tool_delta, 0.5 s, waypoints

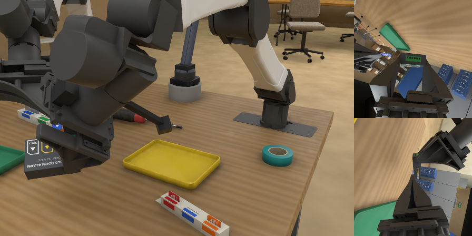R -202 215 553, 26 53 -80, 23 -84 -48, 0. L -157 249 477, -74 65 19, 18 46 -87, 55. Camera 350, 0 37 93, 100 0 0

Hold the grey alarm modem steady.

R493503498502497514500 L504500502500500500490
